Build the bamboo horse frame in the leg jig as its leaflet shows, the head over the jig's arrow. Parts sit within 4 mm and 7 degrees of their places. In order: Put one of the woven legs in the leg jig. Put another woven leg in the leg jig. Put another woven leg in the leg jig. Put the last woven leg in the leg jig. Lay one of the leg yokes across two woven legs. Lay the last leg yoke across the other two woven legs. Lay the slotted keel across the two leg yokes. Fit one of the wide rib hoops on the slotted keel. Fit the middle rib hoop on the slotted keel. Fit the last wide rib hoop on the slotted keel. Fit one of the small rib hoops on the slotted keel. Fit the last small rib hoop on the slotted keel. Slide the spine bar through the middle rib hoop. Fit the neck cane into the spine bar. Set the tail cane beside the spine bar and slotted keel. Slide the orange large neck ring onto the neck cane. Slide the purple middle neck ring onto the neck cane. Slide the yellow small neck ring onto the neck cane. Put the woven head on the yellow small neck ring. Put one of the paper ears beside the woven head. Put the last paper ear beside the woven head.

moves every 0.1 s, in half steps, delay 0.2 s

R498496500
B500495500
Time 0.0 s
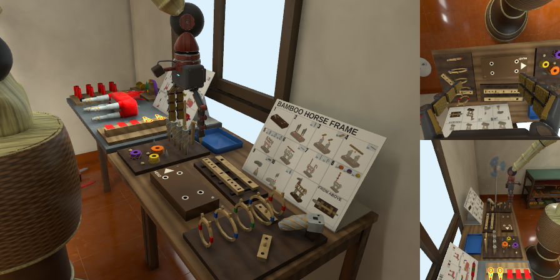C526 R486587444500600500449500586132e410446439

B501483500
B502467500
B502454500
B502449500
B502451500
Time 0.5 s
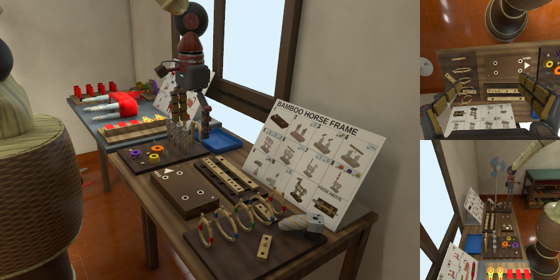C526 R492587435501600499449501586132e416446430

B502461500
B501476500
hold
hold
hold
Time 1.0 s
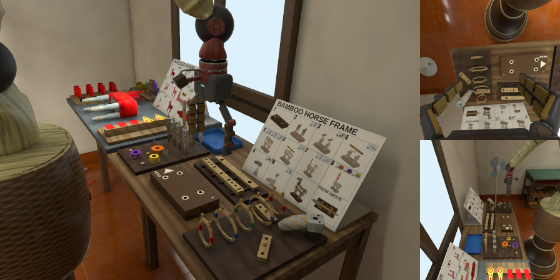C526 R502587420500600500449500586132e424446417

hold
hold
R496494519500500500460
R487492546500502500460
R480498579500512500460
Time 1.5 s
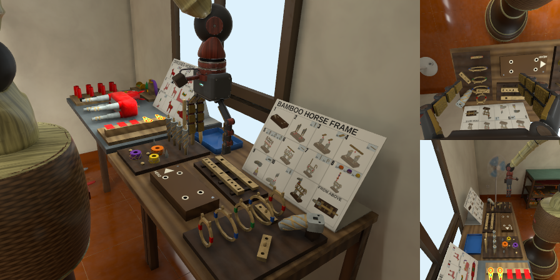C526 R501587422500600500449500586132e425446417

R476508599500522500500
R475514607500530500500
R477518603502536500460
R476518599502540500460
R476520599502542500460
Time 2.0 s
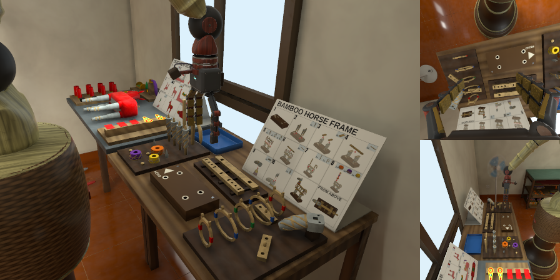C526 R496589445500600499467501595116e424446427

R478520599502540500460
R478520601502540500460
R478520599502540500460
R478520599502542500463
R478520599504542500500
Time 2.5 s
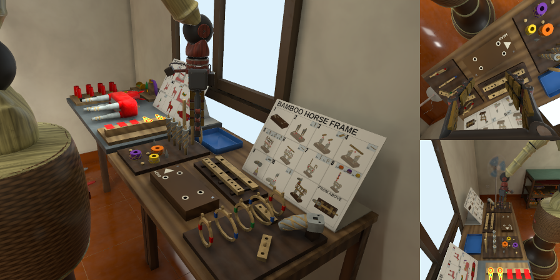C526 R491595471500600498503502600070e426450439

R478520599504540500500
R478520599502540502500
R478520599502542502500
R478522599502542500500
R478522597502540500500
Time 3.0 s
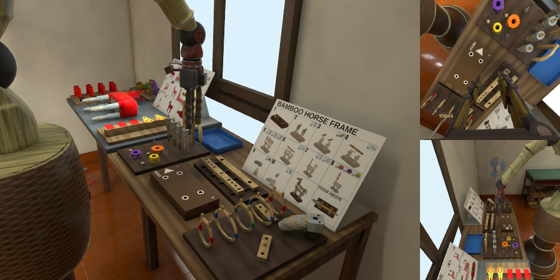C526 R486601496500600499538501593042e428456453

R478522597502538500500
R480524597504536500500
R483524586504526500500
R485522570502516500500
R491518545
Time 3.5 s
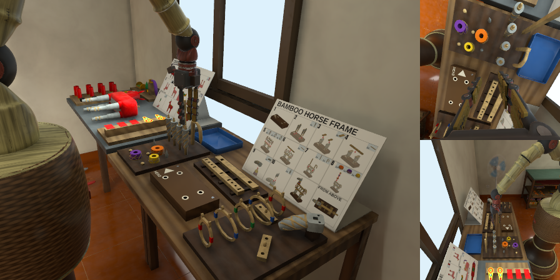C526 R481607521500600499564501577042e428465467

R493514525
R497506508
hold
hold
hold
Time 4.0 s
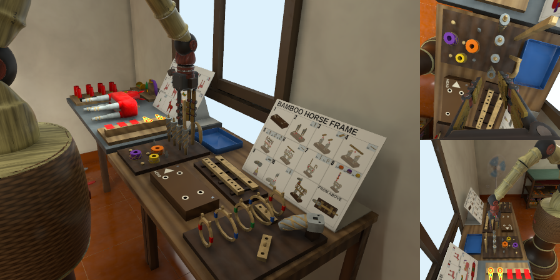C526 R479611528500600500567501575042e429468472

R500498498
R502496496
hold
hold
hold
hold
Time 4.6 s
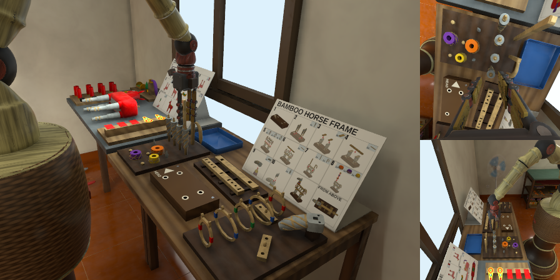C526 R480611528500600500566500575042e429468472

hold
hold
hold
hold
R498494496
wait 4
R498510502
R497526506
R495544507
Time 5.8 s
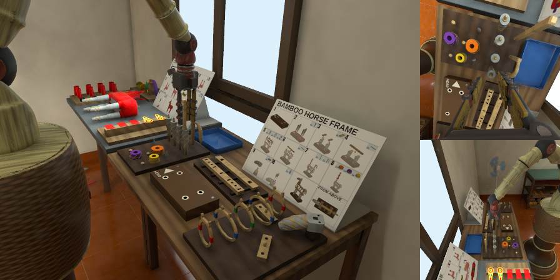C526 R480611528500600500566500575042e429469472

R498550502
R498544498
R500528496
R498510496
hold
